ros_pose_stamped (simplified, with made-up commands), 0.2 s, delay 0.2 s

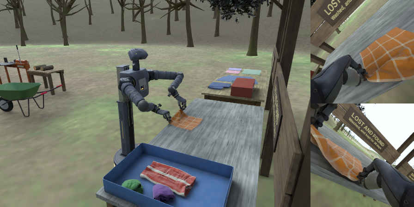R 454 -103 825, 54 -8 -84, 83 -11 55, 0, tips 13 41 125, 24 47 125, 6 51 126, -9 40 60, -21 40 54. L 497 104 871, 9 0 -100, -100 0 -9, 0, tips 14 -38 125, 24 -49 125, 7 -51 126, -10 -43 56, -22 -42 51. Base. Camera 1160 -1661 1616, -45 82 -34, 88 47 -2
right_pose: {position: {x: 0.4542, y: -0.1028, z: 0.8251}, orientation: {x: 0.721, y: 0.631, z: 0.186, w: 0.216}}
right_gripper: {position: 0.0000}
right_thumb: {thumb_x: 0.0130, thumb_y: 0.0409, thumb_z: 0.1245}
right_index: {index_x: 0.0240, index_y: 0.0474, index_z: 0.1248}
right_middle: {middle_x: 0.0064, middle_y: 0.0513, middle_z: 0.1260}
right_ring: {ring_x: -0.0093, ring_y: 0.0397, ring_z: 0.0602}
right_little: {little_x: -0.0207, little_y: 0.0397, little_z: 0.0542}
left_pose: {position: {x: 0.4968, y: 0.1037, z: 0.8714}, orientation: {x: -0.707, y: 0.705, z: -0.032, w: 0.034}}
left_gripper: {position: 0.0000}
left_thumb: {thumb_x: 0.0141, thumb_y: -0.0383, thumb_z: 0.1253}
left_index: {index_x: 0.0238, index_y: -0.0485, index_z: 0.1252}
left_middle: {middle_x: 0.0069, middle_y: -0.0510, middle_z: 0.1258}
left_ring: {ring_x: -0.0105, ring_y: -0.0433, ring_z: 0.0557}
left_little: {little_x: -0.0219, little_y: -0.0418, little_z: 0.0510}
base: {forward: 0.0000, left: 0.0000, turn_left: 0.000}

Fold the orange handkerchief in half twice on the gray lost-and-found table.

right_pose: {position: {x: 0.4502, y: -0.1022, z: 0.8234}, orientation: {x: 0.721, y: 0.631, z: 0.186, w: 0.216}}
right_gripper: {position: 0.0003}
right_thumb: {thumb_x: 0.0202, thumb_y: 0.0803, thumb_z: 0.1017}
right_index: {index_x: 0.0168, index_y: 0.0293, index_z: 0.1149}
right_middle: {middle_x: 0.0038, middle_y: 0.0315, middle_z: 0.1131}
right_ring: {ring_x: -0.0099, ring_y: 0.0402, ring_z: 0.0574}
right_little: {little_x: -0.0209, little_y: 0.0406, little_z: 0.0518}
left_pose: {position: {x: 0.4968, y: 0.1036, z: 0.8720}, orientation: {x: -0.708, y: 0.705, z: -0.032, w: 0.034}}
left_thumb: {thumb_x: 0.0209, thumb_y: -0.0811, thumb_z: 0.1016}
left_index: {index_x: 0.0172, index_y: -0.0291, index_z: 0.1153}
left_middle: {middle_x: 0.0037, middle_y: -0.0316, middle_z: 0.1139}
left_ring: {ring_x: -0.0107, ring_y: -0.0437, ring_z: 0.0554}
left_little: {little_x: -0.0213, little_y: -0.0411, little_z: 0.0512}
